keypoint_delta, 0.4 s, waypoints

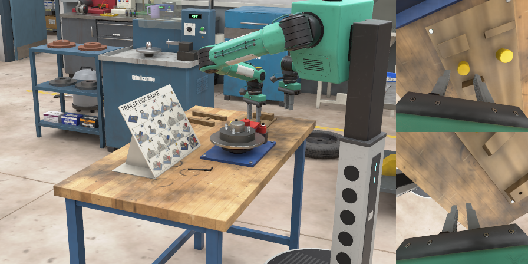R 437 698 2587, 1 100 -2, -55 2 84, 19. L 268 745 2550, -1 100 -1, -58 0 81, 50. Base. Camera 806, 0 30 95, 100 0 0

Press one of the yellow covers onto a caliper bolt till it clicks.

R499500499500500501500500501 L498500499
